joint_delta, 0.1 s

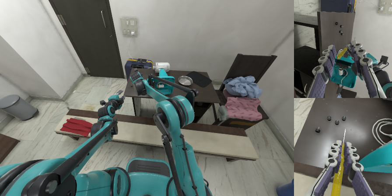R joints -29 42 116 -20 53 -148, 751 141 133, 65 5 -75, 7 -100 -1, 6. L joints 12 -3 141 23 29 80, 545 237 193, 89 -1 -45, 43 28 85, 34. Torso joints 14. Camera 51 9 766, 64 6 -77, 9 -100 0

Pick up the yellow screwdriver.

R499411454495521518494 L455469466401498499500
